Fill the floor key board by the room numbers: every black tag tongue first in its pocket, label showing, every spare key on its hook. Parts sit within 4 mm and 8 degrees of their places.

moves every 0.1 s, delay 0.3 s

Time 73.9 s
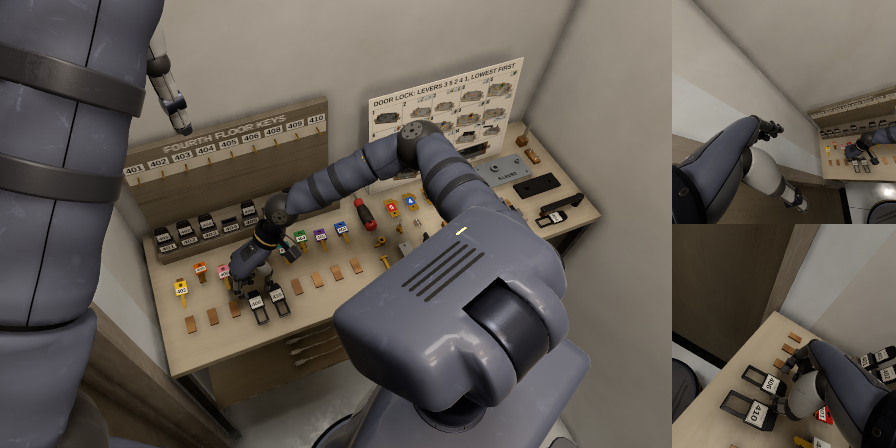C557 R459748367510597479409500458023t515521624i515573626m507544574r490540566l479539560e544666402 L458572334500600500572500431096t515512623i521394624m504394625r487393622l472396602e456574258

hold
hold
hold
hold
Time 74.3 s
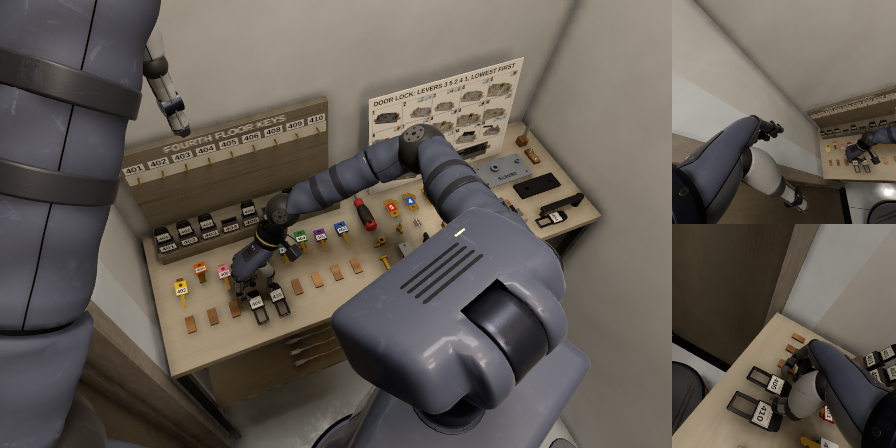C557 R459749366511597477409500458023t515521624i515573626m507544574r490540566l479539560e544666402 L458572334500600500572500431096t515512623i521394624m504394625r487393622l472396602e456574257

R494510500
R489521501500501499500
R492524500
R496519500
R499511500
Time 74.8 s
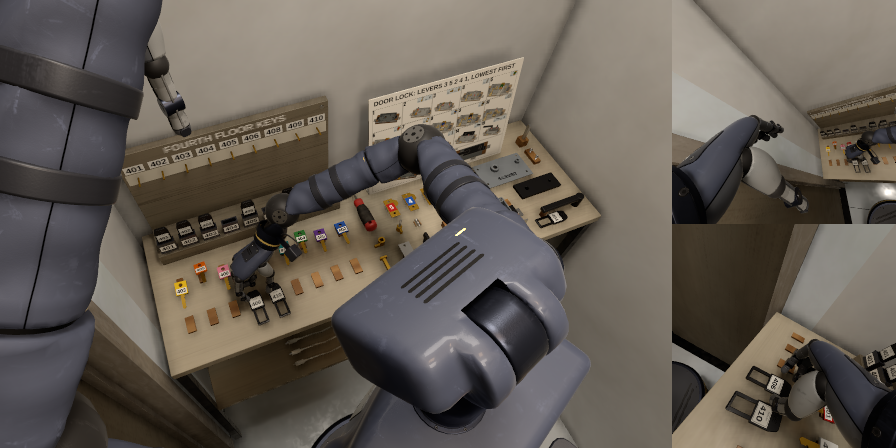C557 R457751366511597477409500458023t515521624i515573626m507544574r490540566l479539560e542670400 L458572334500600500572500431096t515512623i521394624m504394625r487393622l472396602e456574257

hold
hold
hold
Rt500504500i500496500
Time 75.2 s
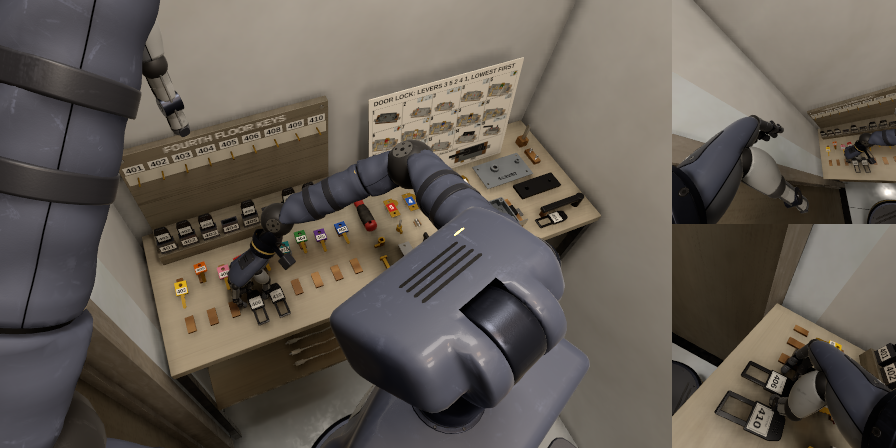C557 R456758366511597477409501459023t515521624i515573626m507544574r490540566l479539560e540674398 L458572334500600500572500431096t515512623i521394624m504394625r487393622l472396602e456574257

Rt500505500i500495500
Ri500495500
Rt500501500
Rt500504499i500494499r500500499
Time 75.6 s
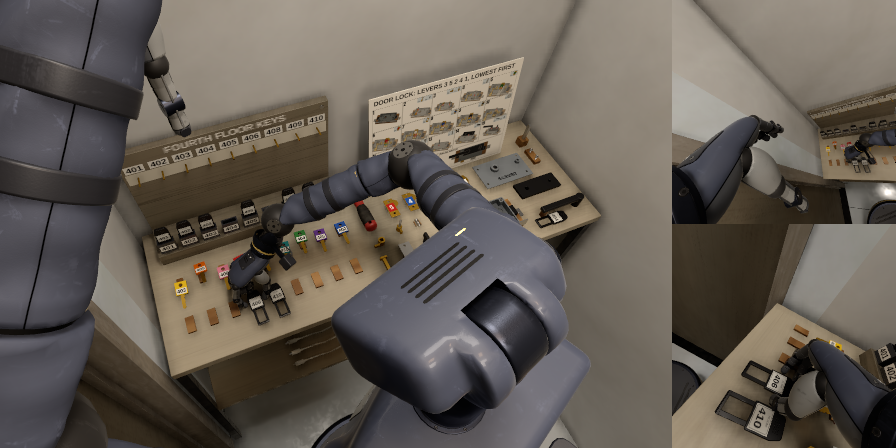C557 R456758366511597477409501459019t515523624i515570626m507544574r490540566l479539560e540674398 L458572334500600500572500431096t515512623i521394624m504394625r487393622l472396602e456574257

Rt500510498i501489497m500500497r500500497l500500498
R500498500t501515496i502486496l501500497
R500488501m500500497r500500497e502488504
R501477503502500501500t502515496i502487496m500500497r500500497l501501497e503480507
R503473510509500504500t501514497m500500497r500500497e508468511
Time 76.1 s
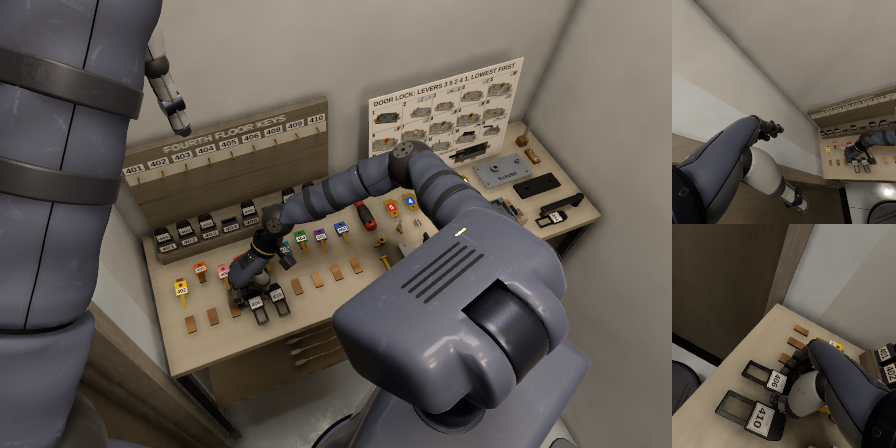C557 R456758366511597477409501459017t515524624i515568625m507544572r490540564l478539559e540674398 L458572334500600500572500431096t515512623i521394624m504394625r487393622l472396602e456574257

R505476517516501507500i501486496m500500497r500500497l500500498e506458511
R506480520518501508500m500500497r500500497l500500498
R506483520518500508500
R506487518517500507500m500500497r500501498l500501498
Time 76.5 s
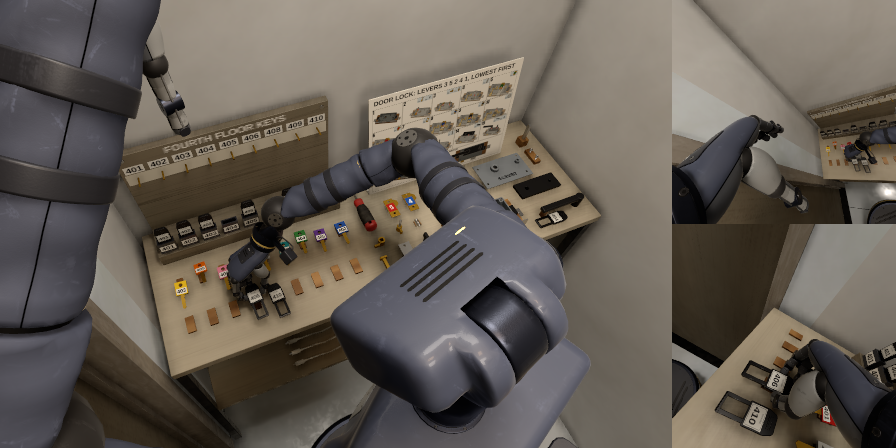C557 R457749370507599486409501459016t515525624i516568625m507544568r490540561l479540555e542661402 L458572334500600500572500431096t515512623i521394624m504394625r487393622l472396602e456574257

R505488515515500507500e510486504
R505490515514500506500m500500497r499501498l500501498e524509507 Le500500501
R506489518516501507500e529517507
R506486522520501509500
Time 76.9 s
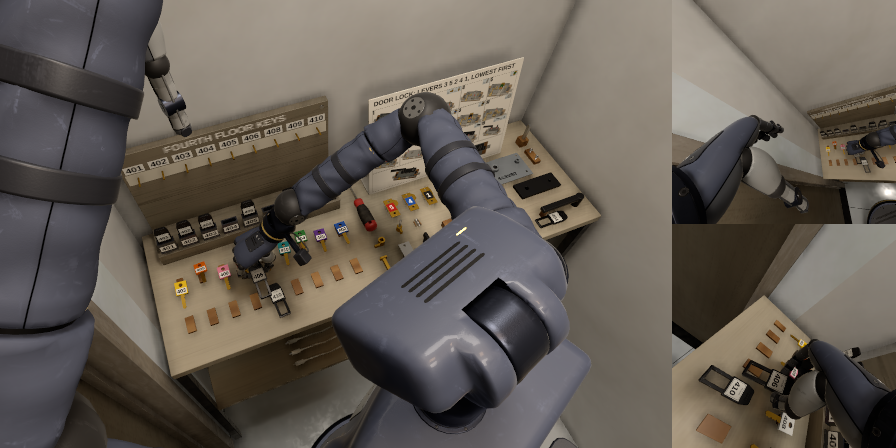C557 R459742379496599512408501460016t515525624i515568625m507544565r491540558l479540553e544647404 L458572334500600500572500431096t515512623i521394624m504394625r487393622l472396602e456574257

R507485525523500510500m500501499r500502499l500501499
R507484526524500510500
R506484526524501510500
R506485526524501510500
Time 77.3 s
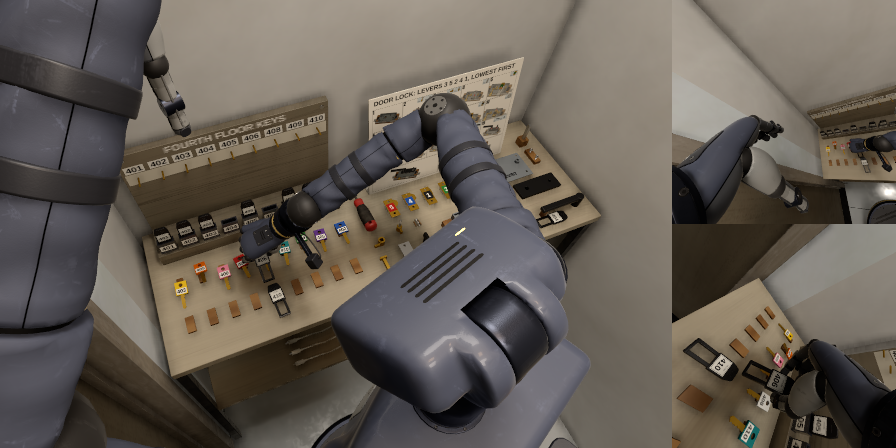C557 R461737388485592537408501461016t515525624i515568625m507544563r490541556l478541551e557654406 L458572334500600500572500431096t515512623i521394624m504394625r487393622l472396602e456574258

R507486527524500511500
R507486527524500511500
R506487527523501510500e514511498
R502491529523501510500
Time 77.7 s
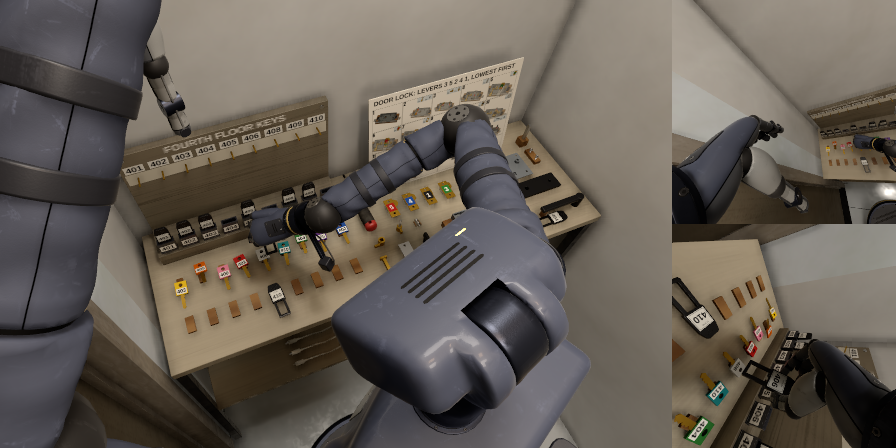C557 R464729400474571566407501462016t515525624i515568625m507545562r490543556l478542551e567661406 L458572334500600500572500431096t515512623i521394624m504394625r487393622l472396602e456574258

R497496528522500509500
R494501524517500507500
R494503517511500505500
R497503508506500503500
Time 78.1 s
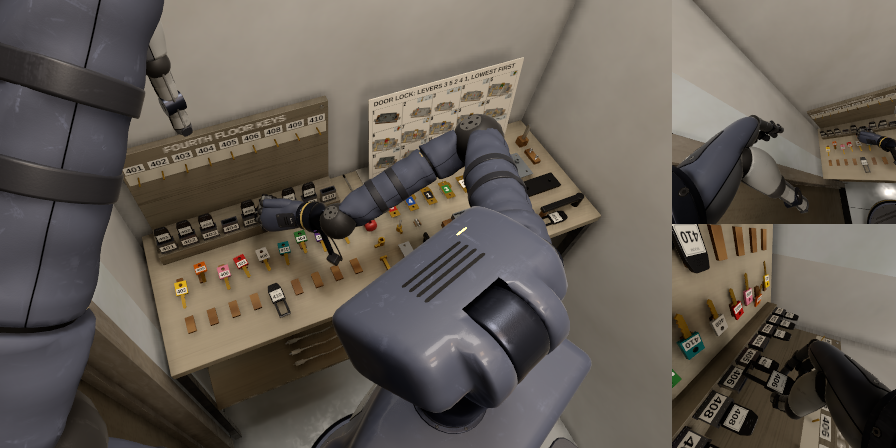C557 R465724413467541585407500464016t515525624i515568625m507545562r490543556l478542551e571667405 L458572334500600500572500431096t515512623i521394624m504394625r487393622l472396602e455574258

R499501502
hold
hold
R500505499
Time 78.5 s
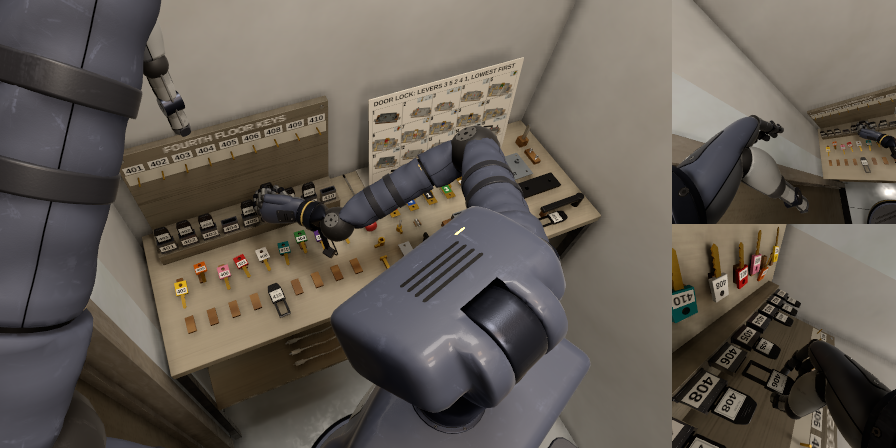C557 R463724419465526590407500464016t515525624i515568625m507545562r490543556l478542551e570670404 L458572334500600500572500431096t515512623i521394624m504394625r487393622l472396602e455574258

R499512499499501499500
R499517500
R500519500t500515497e494507498
R501520499
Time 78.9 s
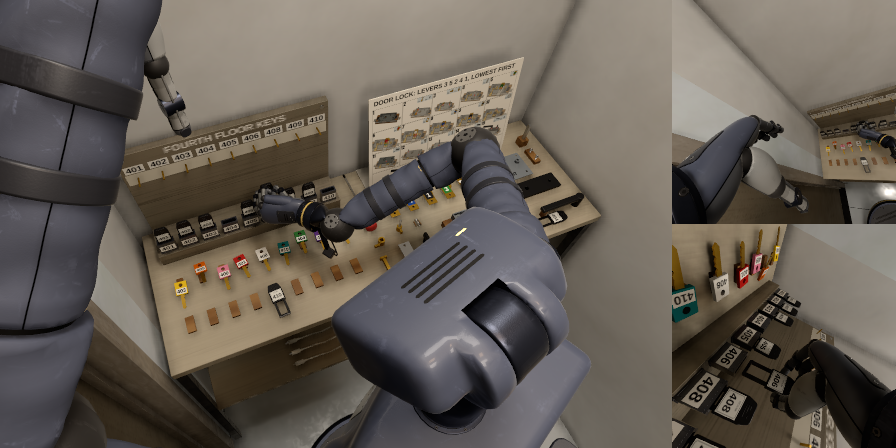C557 R463726419465526590407500464016t515525624i515568625m507545562r490543556l478542551e569672403 L458572334500600500572500431096t515512623i521394624m504394625r487393622l472396602e455574258

R501517500
R500510500
hold
hold
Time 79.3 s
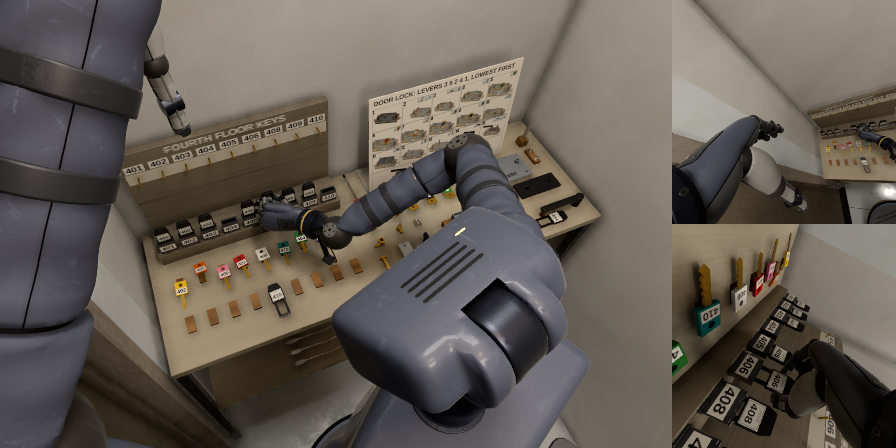C557 R463734419466527590406500465016t515525624i515568625m507545562r490543556l478542551e567675402 L458572334500600500572500431096t515512623i521394624m504394625r487393622l472396602e456574258

hold
Rt500507499i501493499
Rt501500500i500499500
Rt500499500i500501500
Rt500497500i500503500
Rt500497500i500503500
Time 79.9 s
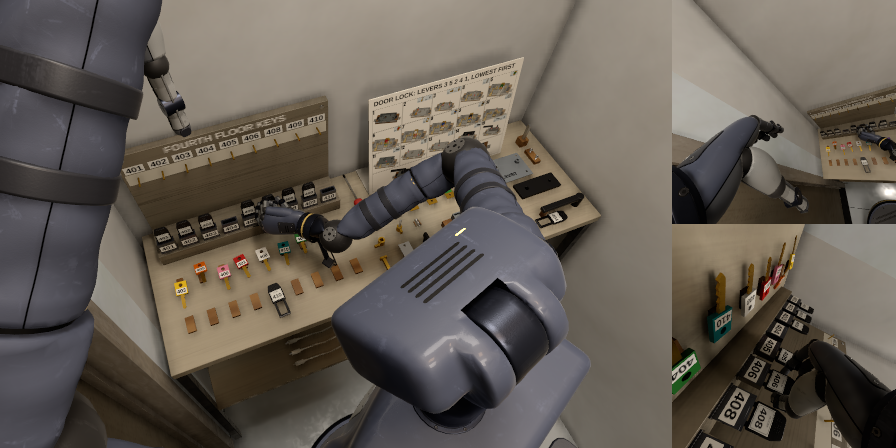C557 R463735419466527590407500465017t514525625i515568625m507545562r490543556l478542551e567676402 L458572334500600500572500431096t515512623i521394624m504394625r487393622l472396602e456574258

hold
Rt500498500m500499504r500498502l500499501
Rm500499506r500498506l501498505
Ri500501500r500500505l500498504e503505498
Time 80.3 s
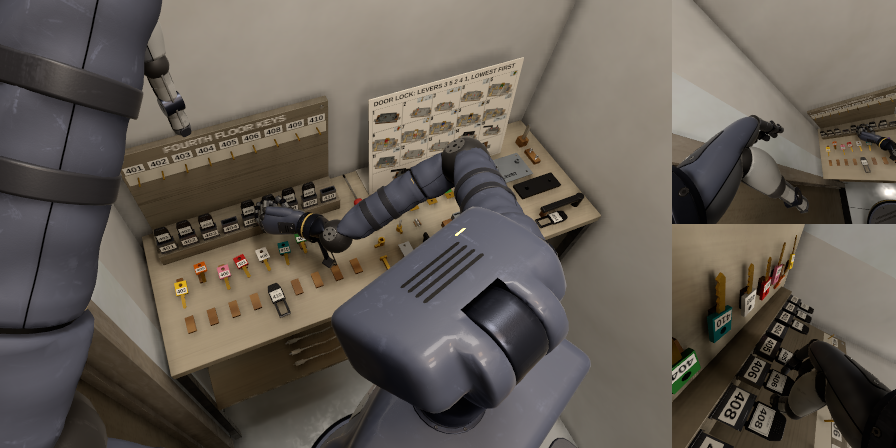C557 R463735419466527590407500465022t514521625i514571625m507545562r490543556l478542551e567676402 L458572334500600500572500431096t515512623i521394624m504394625r487393622l472396602e456574258

Rm499500506r500499503l501498504e510513495
Rm499500506r500500502l501499504e514519492
Rt501500500m500500502r500500502e514521490
Rm500500502r500500502e514521489
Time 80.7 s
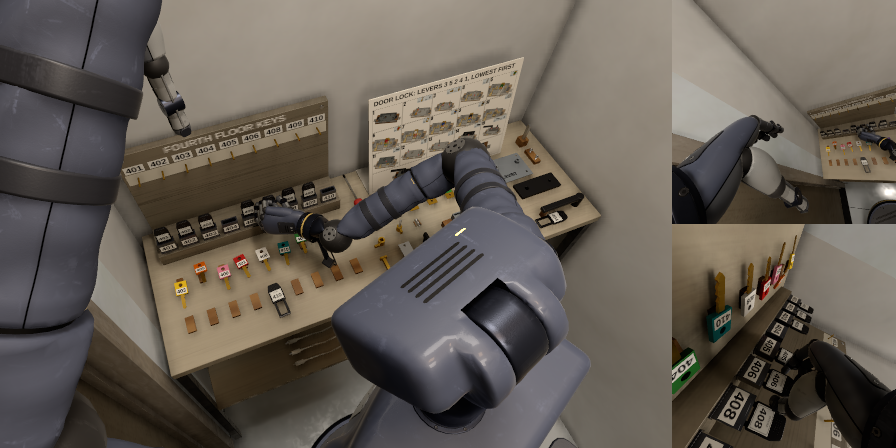C557 R463735419466527590406500465023t514520625i514572625m507544568r490541561l478540555e569678401 L458572334500600500572500431096t515512623i521394624m504394625r487393622l472396602e455574258

Rm500500502r500500502l500500502e513521489
Rr500500502e512521488
Rm500500502r500500502e511521486
Re509521485
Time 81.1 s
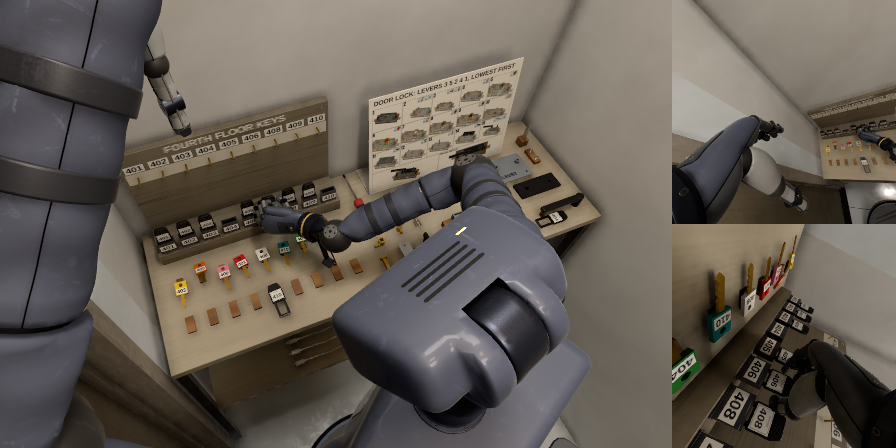C557 R463735419466527590406500465023t515520625i515573625m506544572r490541563l479539558e574687396 L458572334500600500572500431096t515512623i521394624m504394625r487393622l472396602e455574258

Rr500499501e508521484
Re507521484
Re506520483
Re505520482
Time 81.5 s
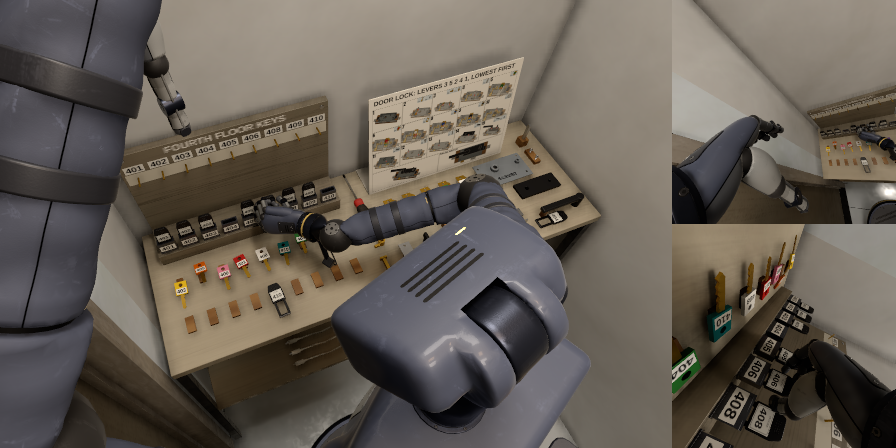C557 R463735419466527590406500465023t515520625i515573625m506543574r490541565l479539560e578696390 L458572334500600500572500431096t515512623i521394624m504394625r487393622l472396602e455574258

R501500499e505519481
R504500491e507514485
R507498481499500499500e509506492
R507498477492500496500e506495504
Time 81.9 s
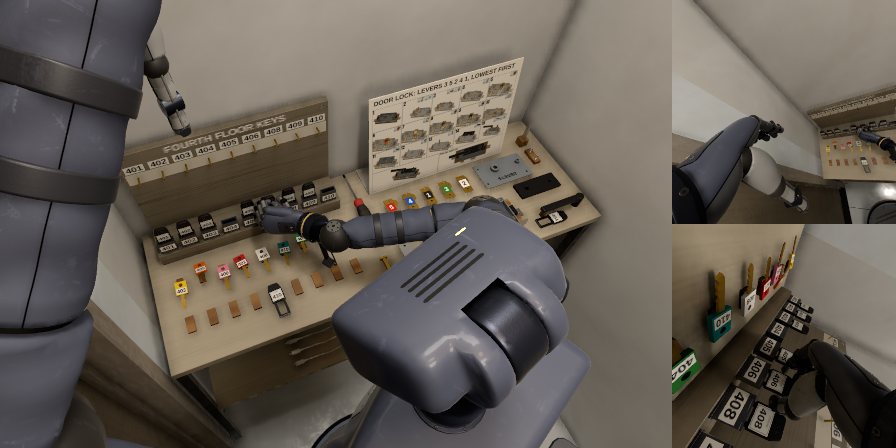C557 R463735419466527590406500465023t515520625i515573625m506543574r490540566l479539560e581705383 L458572334500600500572500431096t515512623i521394624m504394625r487393622l472396602e455574257

R506499477485499493500e502484515
R504501480480499491500e497478521
R502503481476499490500
R502503481475500489500
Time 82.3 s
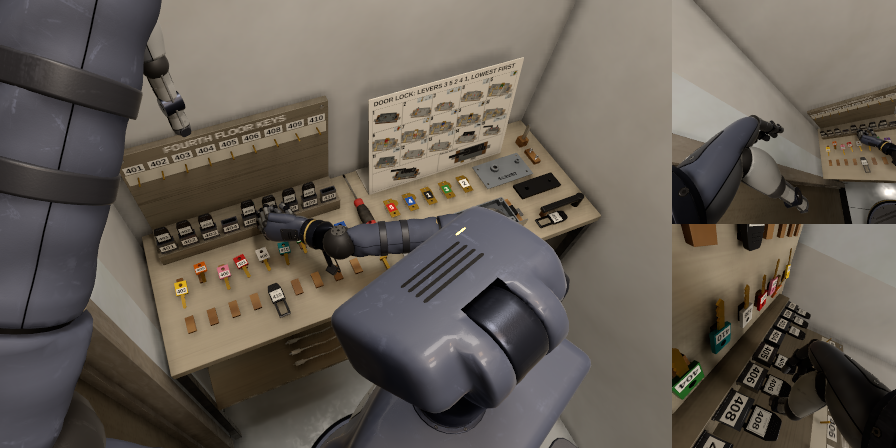C557 R466735411467535587407501464023t515520625i515573625m506543574r490540566l479539560e583703384 L458572334500600500572500431096t515512623i521394624m504394625r487393622l472396602e455574258

R503504480475500489500
R503506477475499489500
R503506476475499489500
R503507477475499489500
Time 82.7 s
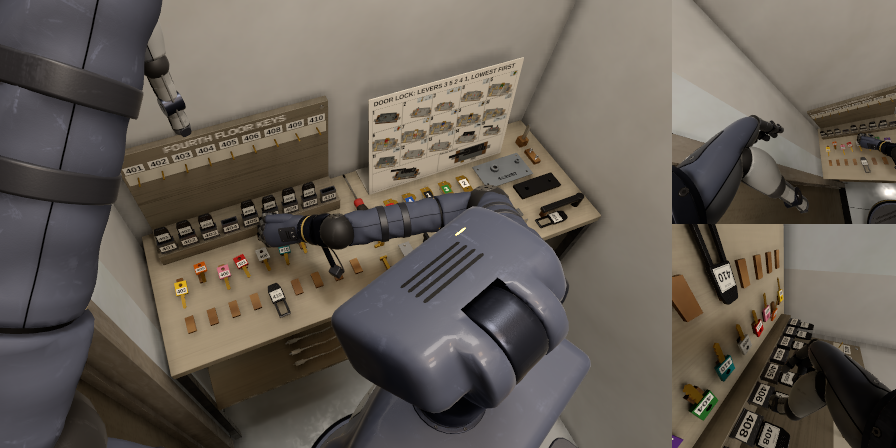C557 R467737402473567570407502463023t515520625i515573625m506543574r490540566l479539560e580694391 L458572334500600500572500431096t515512623i521394624m504394625r487393622l472396602e456574258

R502508477475499489500
R502508476475499490500
R503508476475499490500
R503508477476500489500
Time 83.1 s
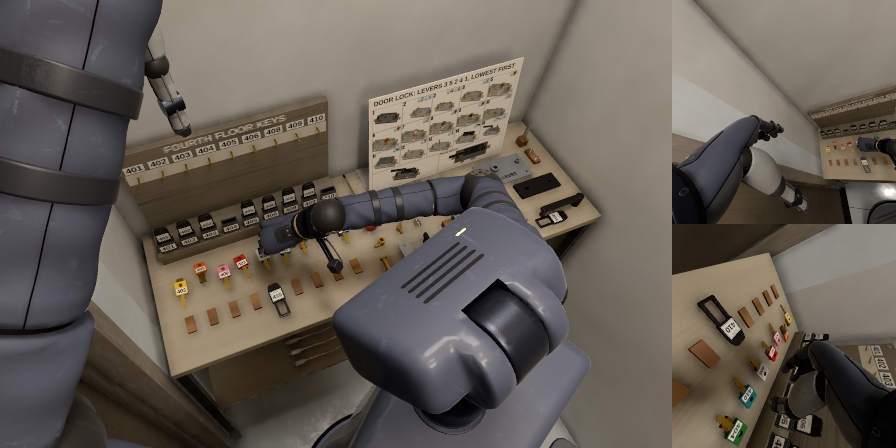C557 R469741391485590541408502461023t515520625i515573625m506543574r490540566l479539560e575690395 L458572334500600500572500431096t515512623i521394624m504394625r487393622l472396602e456574258

R502509477476500489500
R501508478477499490500
R502507481479499492500
R502506486485500494500
